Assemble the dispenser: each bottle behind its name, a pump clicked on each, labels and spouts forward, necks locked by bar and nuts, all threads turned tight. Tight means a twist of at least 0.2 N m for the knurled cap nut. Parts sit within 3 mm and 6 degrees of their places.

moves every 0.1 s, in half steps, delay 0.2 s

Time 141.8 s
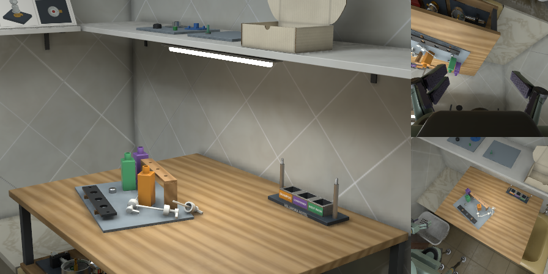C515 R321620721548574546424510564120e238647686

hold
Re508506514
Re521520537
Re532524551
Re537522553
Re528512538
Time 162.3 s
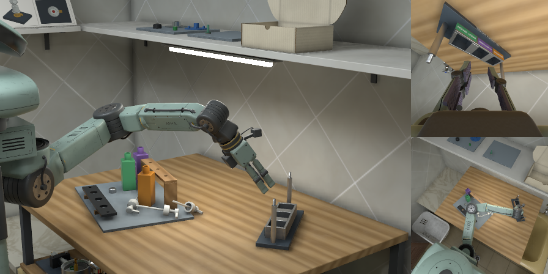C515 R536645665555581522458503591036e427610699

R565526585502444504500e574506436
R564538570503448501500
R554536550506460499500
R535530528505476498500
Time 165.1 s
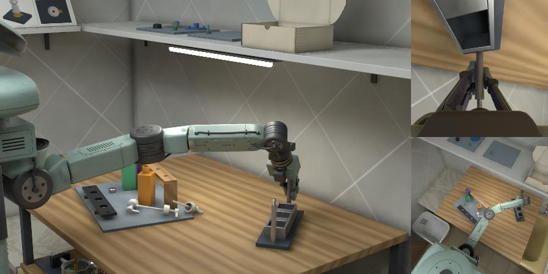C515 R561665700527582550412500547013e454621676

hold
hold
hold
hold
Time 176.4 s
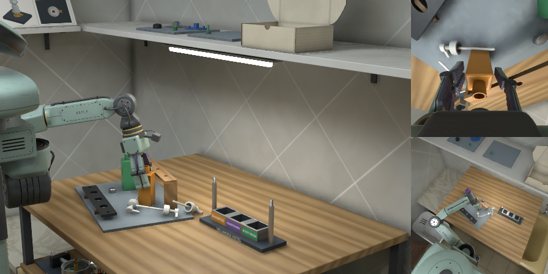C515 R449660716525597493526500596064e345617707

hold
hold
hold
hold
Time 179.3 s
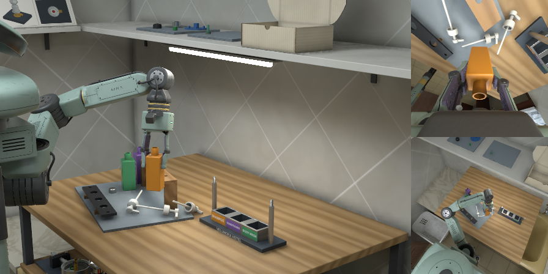C515 R459638687491596475595501470043e379605711

R554496465502572499500e585478479
R553496467501568497500e583494480
R553496467499570498500e578488474
R552498470500570500500e573480467
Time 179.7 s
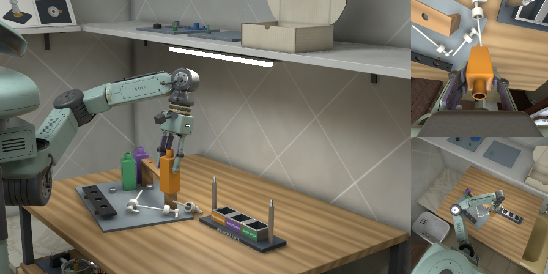C515 R471637679480597483567500426043e398602708

R554500473500570500500e571488468
R556504477499570498500e567494468
R555510486499570498500e559494469
R557512494501572497500e554496469
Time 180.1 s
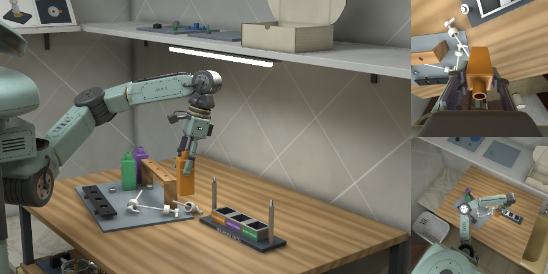C515 R483637673474596494521500402043e414600702

R558516502501570497500e551504472
R559522509502570499500e544512476
R562526516500572500500e541516479
R561528519499570498500e535520484
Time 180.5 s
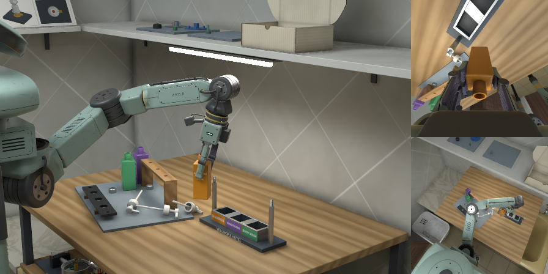C515 R495639671475597507470500405043e426599695

R552528518501560497500e525518491
R542530516501550497500e517518494
R525526511499528498500e506512499
R509518505e500508504
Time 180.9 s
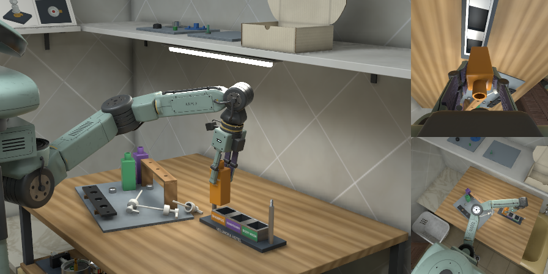C515 R507645674481597518428499431043e434603691

R501508502
hold
hold
hold
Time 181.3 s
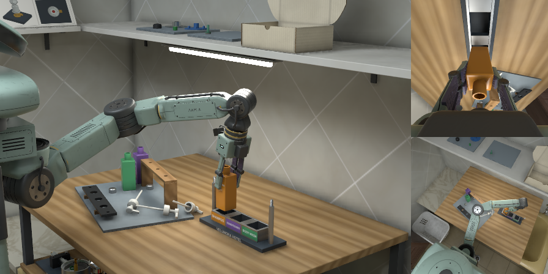C515 R510649676485597520420500440043e435605691

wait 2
R497502499
R497506499500502500500
R498508501e497492499
R500508500e497488497
R500508500e497488497
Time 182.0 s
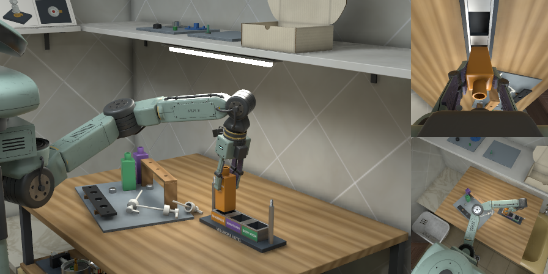C515 R510650676485597520420500441043e435606692

R500510500e497492499
R500510500
R500512500
R500512500
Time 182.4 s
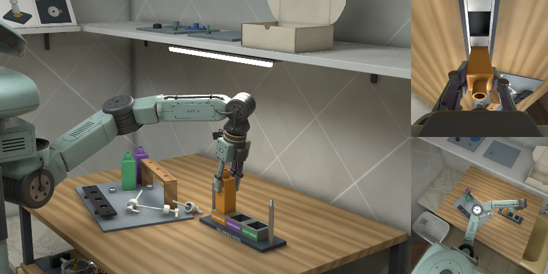C515 R510652676485597520420500441043e434603691

R500510500
R500510500
R498510501
R498510501
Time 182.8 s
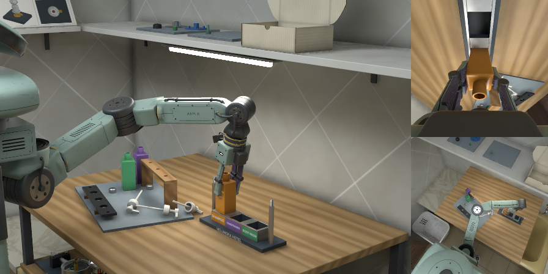C515 R510654676485597520420500441043e434604692

R500510500
R500512500
R500512500
R500510500
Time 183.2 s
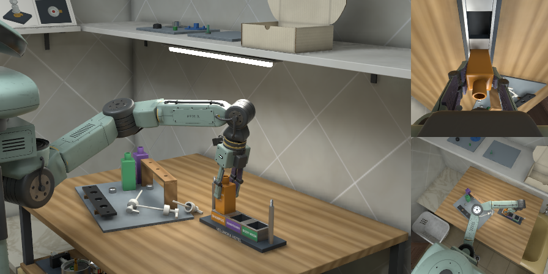C515 R510656676485597520420500441043e434606692

R499510498
R499510498
R500508500
R500506500
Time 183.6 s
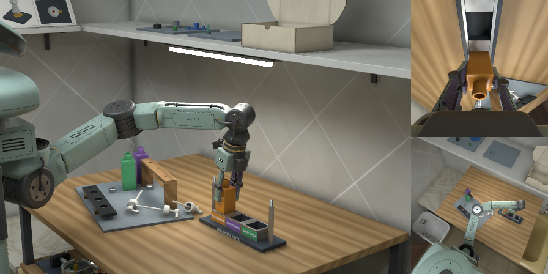C515 R510659676485597521420500441043e434607693

hold
hold
R500500500
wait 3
R500500500500500500511
hold
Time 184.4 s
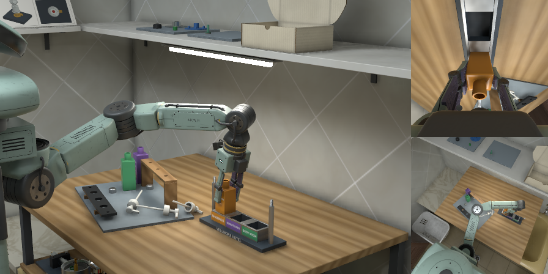C515 R510659676485597520420500441043e434607693

hold
hold
hold
hold
